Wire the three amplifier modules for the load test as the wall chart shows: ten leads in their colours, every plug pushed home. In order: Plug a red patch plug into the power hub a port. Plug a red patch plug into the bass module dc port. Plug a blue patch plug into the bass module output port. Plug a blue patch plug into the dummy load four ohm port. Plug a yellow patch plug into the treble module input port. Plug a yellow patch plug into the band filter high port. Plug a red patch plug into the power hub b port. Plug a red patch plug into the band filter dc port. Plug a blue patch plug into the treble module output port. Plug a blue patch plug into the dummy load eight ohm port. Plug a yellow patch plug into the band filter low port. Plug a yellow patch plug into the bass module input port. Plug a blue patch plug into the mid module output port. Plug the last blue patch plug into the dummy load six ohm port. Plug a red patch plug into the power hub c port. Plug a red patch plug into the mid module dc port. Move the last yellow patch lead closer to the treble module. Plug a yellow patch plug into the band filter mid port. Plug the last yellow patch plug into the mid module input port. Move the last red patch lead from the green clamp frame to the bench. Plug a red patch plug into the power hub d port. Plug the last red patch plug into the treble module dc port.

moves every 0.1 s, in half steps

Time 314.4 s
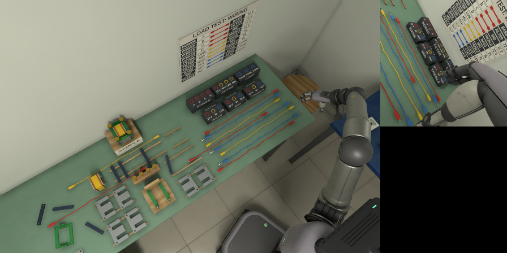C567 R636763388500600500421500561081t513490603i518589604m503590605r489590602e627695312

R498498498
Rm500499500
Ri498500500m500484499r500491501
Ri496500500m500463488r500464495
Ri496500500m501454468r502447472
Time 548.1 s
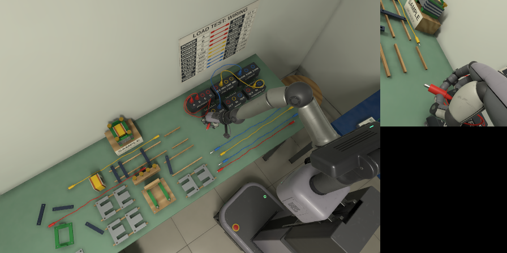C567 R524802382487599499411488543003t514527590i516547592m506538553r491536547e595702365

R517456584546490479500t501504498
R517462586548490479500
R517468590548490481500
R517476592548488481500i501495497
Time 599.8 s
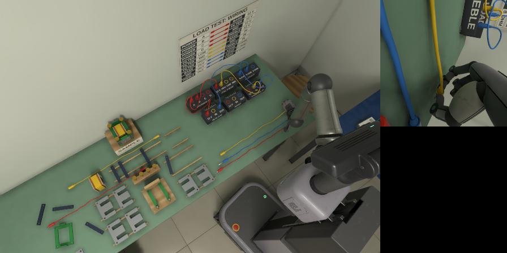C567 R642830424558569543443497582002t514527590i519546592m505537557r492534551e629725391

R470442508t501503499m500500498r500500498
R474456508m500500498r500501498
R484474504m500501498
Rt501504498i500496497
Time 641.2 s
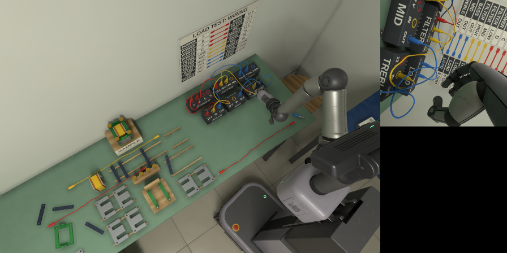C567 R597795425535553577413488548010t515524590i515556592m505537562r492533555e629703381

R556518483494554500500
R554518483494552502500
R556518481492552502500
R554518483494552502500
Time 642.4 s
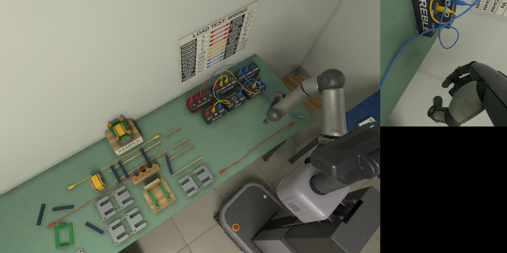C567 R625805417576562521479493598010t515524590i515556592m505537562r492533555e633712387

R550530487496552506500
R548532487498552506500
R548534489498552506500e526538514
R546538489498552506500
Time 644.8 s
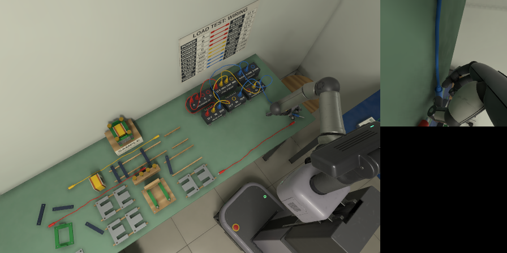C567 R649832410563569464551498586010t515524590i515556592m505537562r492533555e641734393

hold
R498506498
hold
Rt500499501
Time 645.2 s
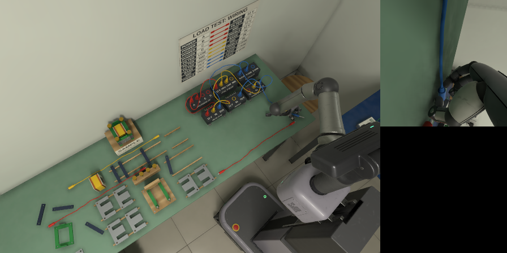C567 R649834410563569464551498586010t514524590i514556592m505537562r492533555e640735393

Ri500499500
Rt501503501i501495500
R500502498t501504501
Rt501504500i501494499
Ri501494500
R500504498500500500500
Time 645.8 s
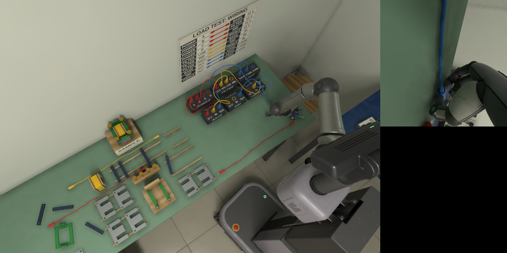C567 R649834410563569464551497586005t514527590i515553592m505537562r492533555e640735393

Ri501495500
Rt501497500i501494500
hold
Rt500497500
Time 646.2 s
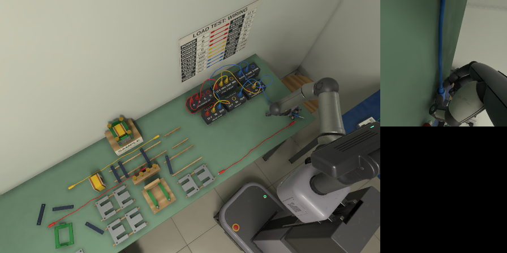C567 R649833410563569465551497586005t514526590i515550592m505537562r492533555e640735393

Ri501494499
Ri501494499
Ri501494499
Ri500496499
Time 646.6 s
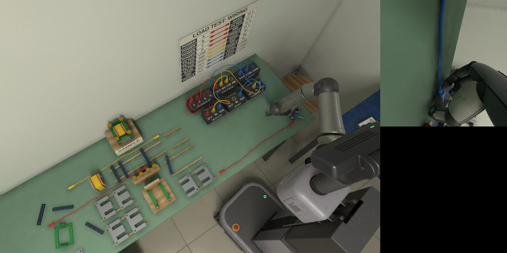C567 R649833410563569465551497586005t514524590i515547592m505537562r492533555e640735393

Rt501504499i501496498m500500499
Rt501508497i502493496m500500497r500500498
Rt501510496i502490494
R498502496m500500497r500500497
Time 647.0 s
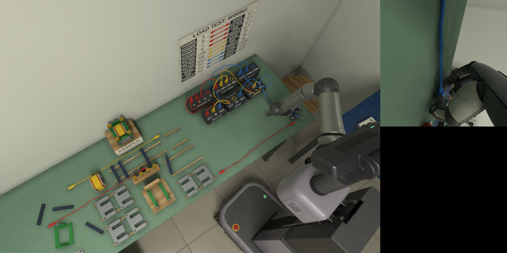C567 R649833410563569465551497586002t515527589i517547591m505537560r492533554e640735393

R496496496m500500497
R496488498i500490495r500500498
R494474504t501508497m500500497r500500498
R490458510r500500498
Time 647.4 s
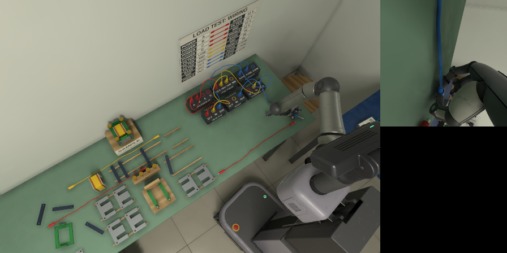C567 R649832410562570465551498586002t514527590i519546592m505537557r492533551e641734393

R484444516t501505498i498493496m500500498r500500498
R480442520t501503499i498495497m500500498r500500498
R484456518r500501498
Ri500496498m500501498
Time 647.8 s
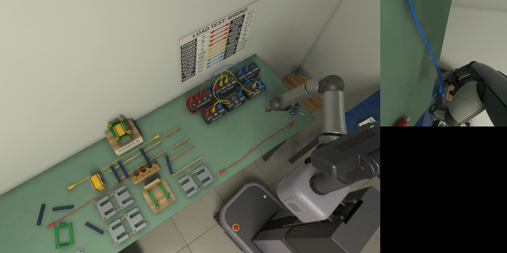C567 R647825412562570464551498586002t515526590i516546592m505537554r492533549e642728392

R496488504m500501499r500501499
hold
hold
R498498498r500501500
R496496500t500505498i501495497
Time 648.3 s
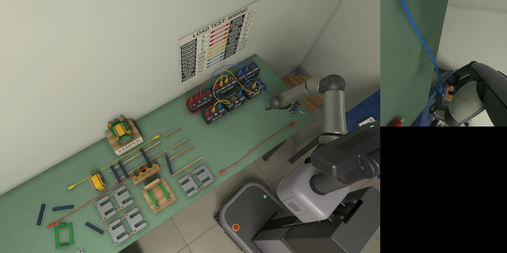C567 R646823413563569464551498586003t515526590i516546592m505538553r492535548e642728391

R492484508504500508500t501507497i502492495
R484466518508498516500e538478490
R476446528512496526500t501509497i501491495
R470432536516496534500r500501499
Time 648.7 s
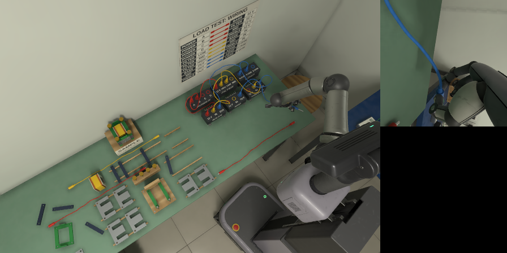C567 R644819416558574467551498586003t515527590i518545592m505538553r492536548e647725390

R467422544519494540500
R463418548521494544500
R459418553523494544500
R457422555523494546500
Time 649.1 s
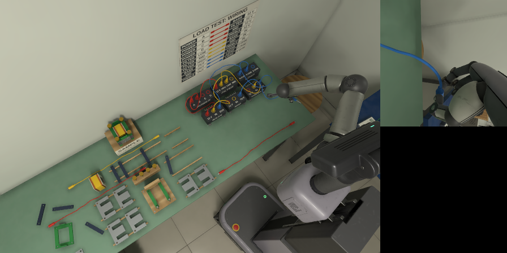C567 R639809423543587475549501587002t515527590i517546592m505538553r492536547e659718385

R455428557523494546500
R453434561521494546500
R451442563521494546500
R449448567523494546500
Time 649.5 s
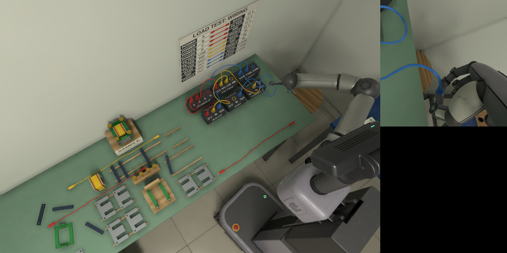C567 R631798432521597487546503589002t515527591i517546592m505538553r492537547e668718381

R447458569523494546500
R445464571523494546500
R443472575523494546500t502509496i500490494
R443478577523494546500t502511495i501488492
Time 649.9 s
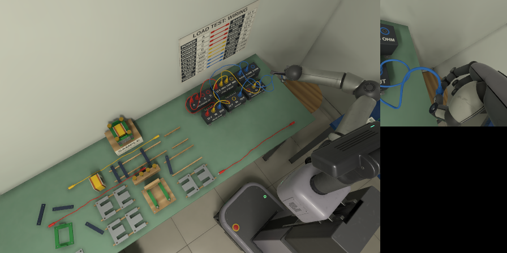C567 R621792445493600499542504591002t515527591i517546592m505538553r492537547e671721380

R441486579523494546500t502513494i501487491
R439490581523494546500t502515492i502485490
R437494581523494546500t502517491i504484489
R435496583523494546500t503518490i504483487
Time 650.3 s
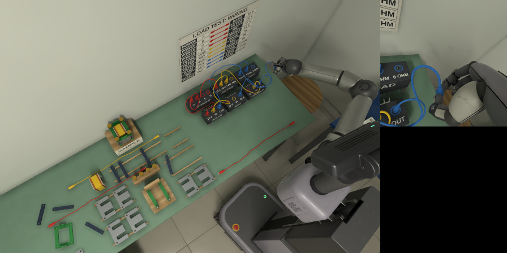C567 R611790458469595510538503592003t515527591i516546593m505538553r492537547e668723382

R435496583523494548500
R435500583523494548500t502518489
R435506583523494548500
R437518581521494546500
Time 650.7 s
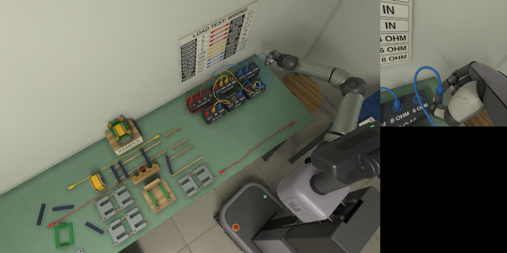C567 R600789471446582519535501594003t516527591i516545592m505538553r492537547e660725387

R445540567518494538500
R455560549514496530500
R472570528
R488568512
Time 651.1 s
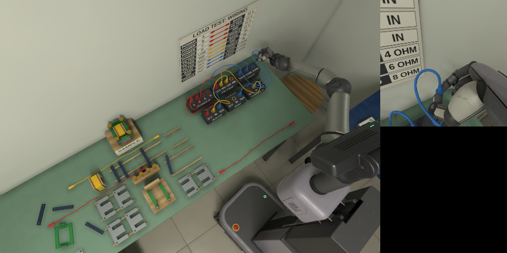C567 R592795480433571523532500595002t517527591i516546592m505538553r492537547e651735391

R496558504
R498544498t500514492i503486490m500500499
R498528498500500502500t499509495i502490494
Rt499509496i502491494
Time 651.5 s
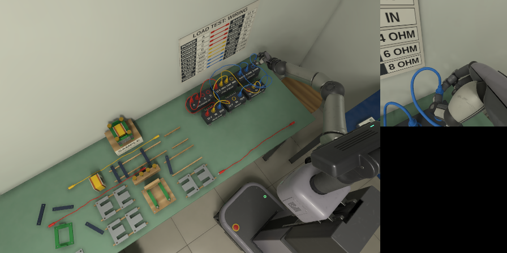C567 R591804481431569524532500595003t516527591i516546593m505538553r492537547e649741392

hold
hold
hold
hold
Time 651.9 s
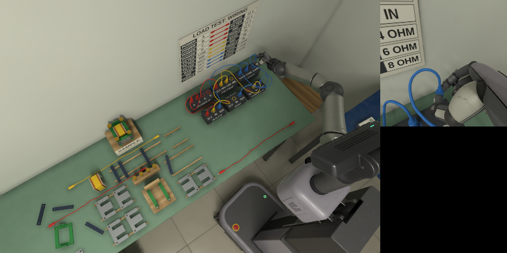C567 R591805482431568524532500595003t515526591i516546593m505538552r492537547e649742392

R502502496504500498500
R502504498506500494500
R502508498
R502510498
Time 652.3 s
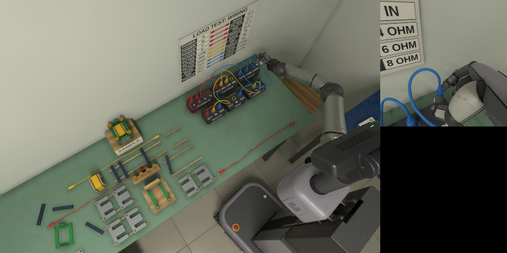C567 R591806482432569525532497595003t515526591i516546593m505538552r492537547e650743392

R500512498
R500514496
R498514496
R498514496
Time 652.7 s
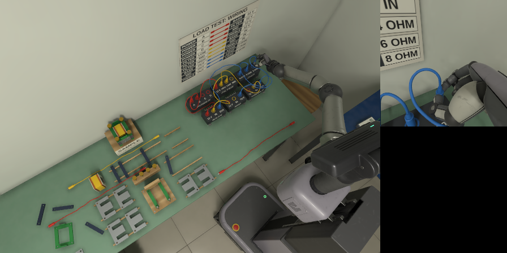C567 R591808481433569525532497595003t515526591i516546593m505538552r492537547e649745392

hold
hold
hold
hold
hold
